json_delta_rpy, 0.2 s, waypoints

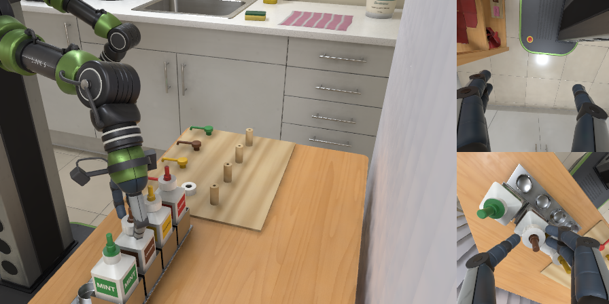R 538 -375 915, -6 5 -100, -72 69 8, 40, tips 0 -29 145, 12 28 146, -12 28 147. L 121 222 820, 0 0 -100, -100 0 0, 126, tips 0 75 145, 12 -74 147, -12 -74 147. Base. Camera 873 -877 1394, -27 82 -50, 95 31 1

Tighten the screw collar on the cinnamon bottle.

{"right": {"position": {"x": 0.4, "y": -0.8, "z": 0.0}, "rotation": {"roll": 0.0, "pitch": -0.7, "yaw": 10.1}, "thumb": {"thumb_x": 0.0, "thumb_y": 0.5, "thumb_z": 0.0}, "index": {"index_x": 0.0, "index_y": -0.4, "index_z": -0.1}, "middle": {"middle_x": 0.0, "middle_y": -0.3, "middle_z": -0.1}}, "left": {"position": {"x": 0.2, "y": -0.2, "z": 0.0}, "rotation": {"roll": 0.1, "pitch": 0.0, "yaw": 0.0}}, "base": {"forward": 0.0, "left": -0.1, "turn_left": 0.0}}
